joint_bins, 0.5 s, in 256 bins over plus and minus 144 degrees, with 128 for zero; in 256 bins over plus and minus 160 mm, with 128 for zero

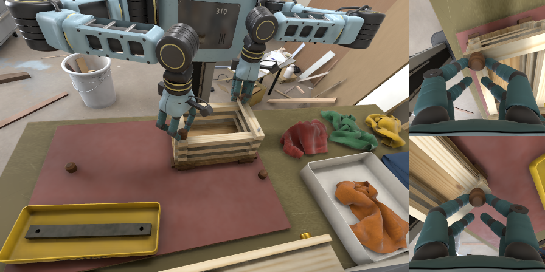R joints 95 41 -87 108 -84 94 -70, 439 -126 160, 0 0 -100, 73 -68 0, 20, tips 19 -17 131, 19 19 132, -19 14 130, -19 -12 129. L joints 103 42 -91 135 -78 89 79, 302 92 159, 0 0 -100, 97 -25 0, 24, tips 19 20 131, 19 -21 131, -19 -16 131, -19 15 131. Torso joints 662. Base. Camera 790 -162 551, -62 20 -76, 17 98 12

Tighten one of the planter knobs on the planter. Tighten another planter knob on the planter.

128 128 128 128 128 128 132 7 128 136 123 128 117 121 128 118 122 128 138 122 128 128 128 128 128 128 125 7 128 110 119 128 155 115 128 150 116 128 106 116 128 128 128 128
